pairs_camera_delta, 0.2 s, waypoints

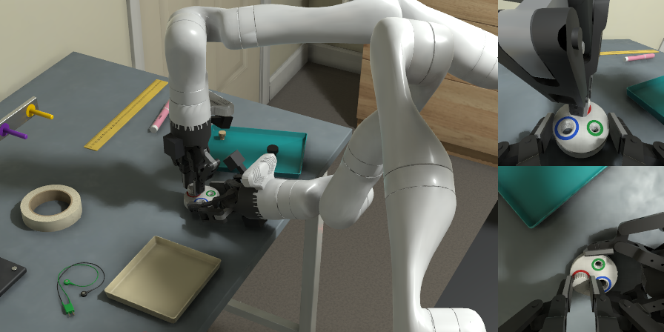R -107 26 1590, 0 80 59, 71 42 -57, 23. L -80 60 1593, -79 0 61, 53 -50 69, 69. Camera 1813, 0 -81 -59

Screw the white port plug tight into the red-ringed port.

R: position x=+0 y=+0 z=+0 rotation rx=+0.0 ry=+9.7 rz=+7.1 grip=-7 | L: position x=+0 y=+0 z=+0 rotation rx=+0.1 ry=+0.0 rz=-0.1 grip=-9
